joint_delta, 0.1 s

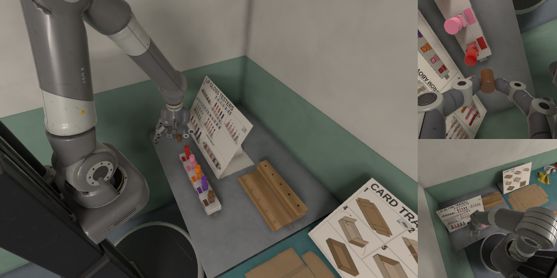R joints -10 11 1 139 8 30 -145, 413 98 169, 5 13 -99, -70 71 6, 16, tips 0 -20 175, 30 95 176, 0 19 177, -30 97 176. Torso joints 807. Base. Camera 47 -483 831, 47 51 -72, 71 -70 -3

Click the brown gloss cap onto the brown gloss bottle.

R550454465526483531479485t500520492i500500500m500470486r500500500 B500500500
